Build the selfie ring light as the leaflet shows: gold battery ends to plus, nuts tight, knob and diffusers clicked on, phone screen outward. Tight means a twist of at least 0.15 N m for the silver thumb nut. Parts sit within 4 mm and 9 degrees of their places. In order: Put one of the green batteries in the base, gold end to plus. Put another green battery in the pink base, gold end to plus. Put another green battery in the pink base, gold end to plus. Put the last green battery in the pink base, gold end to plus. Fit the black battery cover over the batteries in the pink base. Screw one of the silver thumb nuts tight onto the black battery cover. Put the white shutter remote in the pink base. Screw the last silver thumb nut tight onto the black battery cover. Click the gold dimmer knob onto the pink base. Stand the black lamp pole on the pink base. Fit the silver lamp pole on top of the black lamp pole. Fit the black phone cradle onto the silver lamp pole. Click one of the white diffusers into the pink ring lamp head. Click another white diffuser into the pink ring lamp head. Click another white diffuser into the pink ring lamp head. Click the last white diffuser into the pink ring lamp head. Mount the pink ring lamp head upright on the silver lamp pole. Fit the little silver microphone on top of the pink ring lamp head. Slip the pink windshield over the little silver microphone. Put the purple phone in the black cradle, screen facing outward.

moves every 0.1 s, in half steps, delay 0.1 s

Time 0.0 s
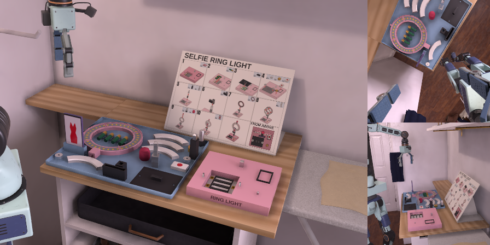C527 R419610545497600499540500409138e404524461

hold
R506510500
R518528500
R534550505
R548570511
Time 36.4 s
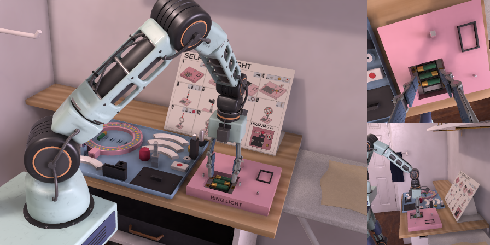C527 R538670515501600500593499464057e500548454

R486406510500494500500e462464481
R468412519498486500500e460466491
R443440537498474500500
R423474552500466502500
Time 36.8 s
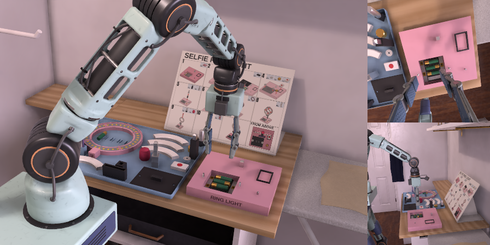C527 R532653519502600500597498474057e492541452

R411494560500460502500
R411498560498460500500
R411500558500460500500
R411500560500460502500e497506530
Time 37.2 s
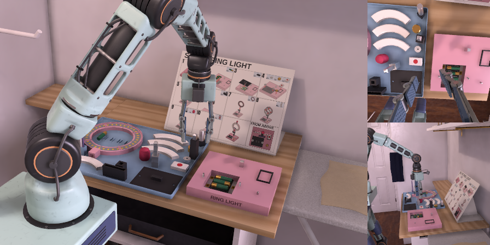C527 R512652532502600500600498503057e488540458

R409500560500460502500e501512534
R413502558500460502500
R411500560500460502500
R409500560500460502500
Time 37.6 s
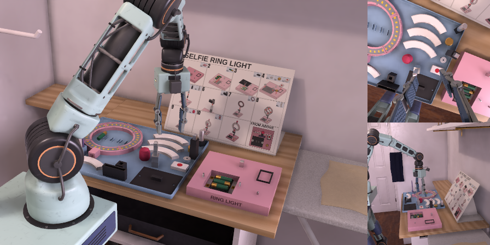C527 R493652545500600500594500533057e487542467

R411500560500460500500
R411500560502460500500
R413500558502460502500e495526552
R409502558500460502500e495530558
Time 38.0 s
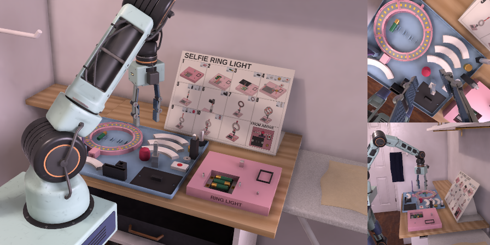C527 R473652558500600500580500560057e485547478

R411502560500460500500e487530562
R411500560502460500500e479532562
R411502558502460502500
R411508558500460502500
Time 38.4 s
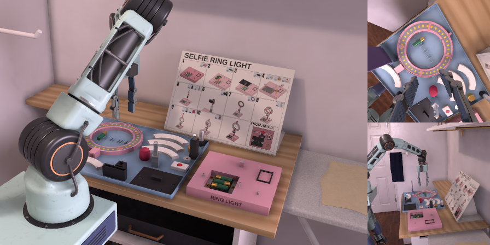C527 R454652571500600500558501581057e481554492

R419530554500464500500
R429552546502468500500
R453570531502478500500
R474576517502488500500
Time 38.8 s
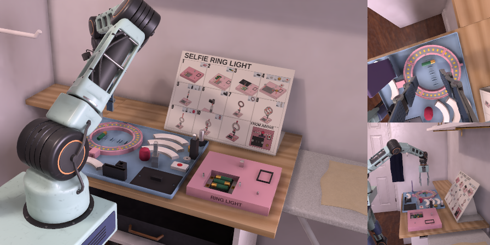C527 R439662580500600499538501593057e474564505

R490564508e506532520
R498542502
R504520500
hold
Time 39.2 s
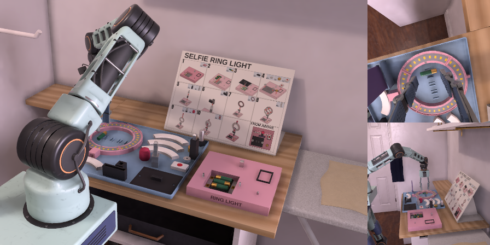C527 R437672581500600499536501593057e475570509

hold
R500498498
R500502498
R500512500
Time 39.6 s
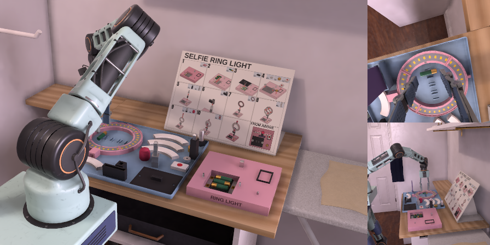C527 R437672581500600500536500593057e475569508

R500524500
R500532500500498502500
R500534500
R500526500500500500500
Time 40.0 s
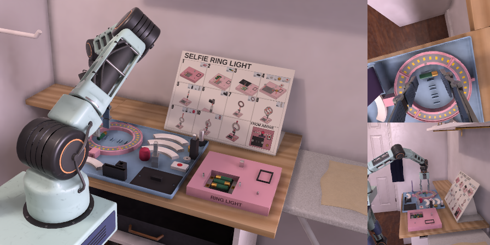C527 R438678581499600500535501594057e475572510

R500518500
hold
hold
hold
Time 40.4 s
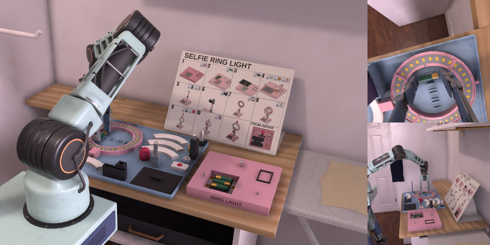C527 R438681581500600500535501593057e475573511

R498500500500500500460
R500500500500500500460
R500500500500500500460
R500500500500500500490
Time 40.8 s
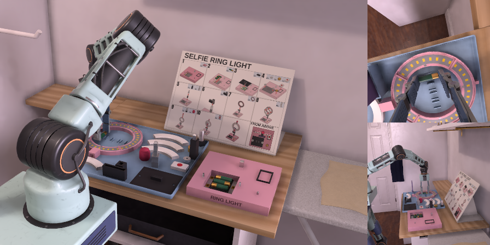C527 R437681581500600500535501593050e475573511

R500500500500500500490
R500500500500500500490
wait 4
R500488500
R500474500
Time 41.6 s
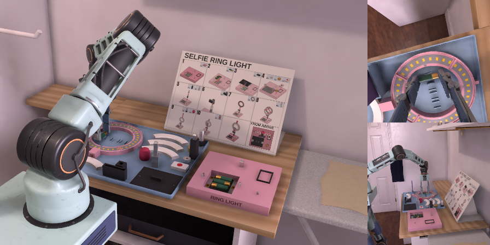C527 R437680581500600500535501593049e475573510

R500458500
R502444500
R504422498500502500500
R510406490500506500500e505460468
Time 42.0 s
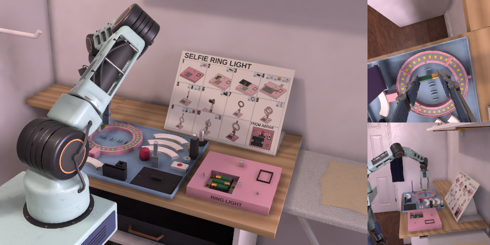C527 R438668581499600500536500593049e475567507

R535418471498516500500
R563444451498528500500
R579474438500536502500
R584494432498540500500
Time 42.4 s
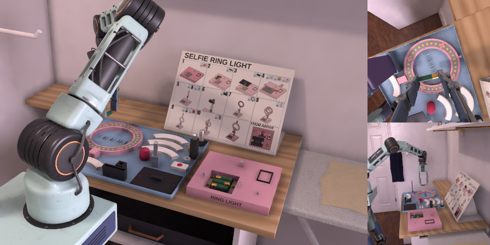C527 R449655572499600501553500585049e480555494

R588500432498540500500
R588500432498540500500e528466433
R588500430498542500500e524468433
R586500432498540500500e516470434
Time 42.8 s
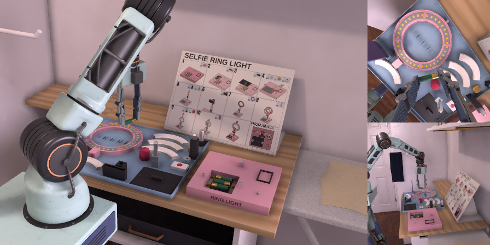C527 R468655557499600501576500565049e485547478

R588500432498540500500e509472436
R588498430498542500500e505474438
R588498430500540500500e501476442
R588500432500540500500e499480446
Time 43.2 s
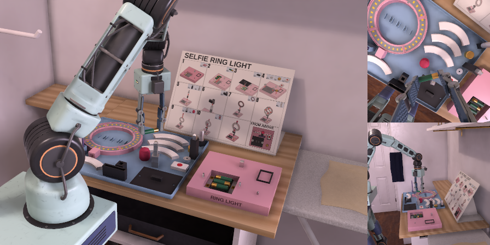C527 R487654542499600501592501539049e487541465

R590500430498542500500e499484450
R588500432498540498500e499488454
R586500432498540498500e501490460
R586500432498540500500
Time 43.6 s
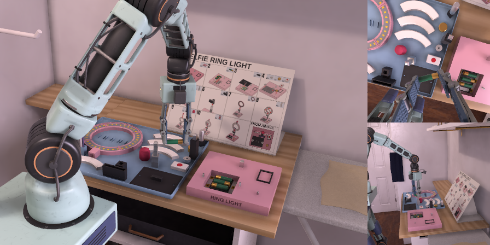C527 R506654527500600501600500509049e487538454

R588500432500540500500
R590502432500540498500
R584512434500540498500
R577530438498536500500
